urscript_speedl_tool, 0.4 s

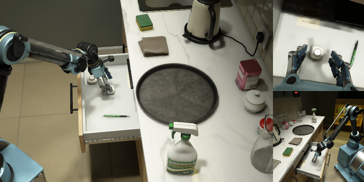R -137 1514 1417, 34 94 3, 8 0 -100, 84. Camera 2198, 1 74 67, 100 -1 0

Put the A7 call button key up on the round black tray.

speedl(in_tool([-0.004, -0.004, 0.070, 0.00, 0.00, 0.00]), a=5)
rq_move(77)
